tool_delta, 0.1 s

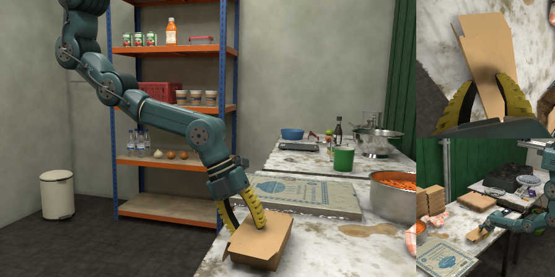R 94 314 668, 44 88 -19, 81 -48 -35, 43. Camera 354, 0 17 99, 100 -1 0

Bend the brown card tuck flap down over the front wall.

R500499502498501500496
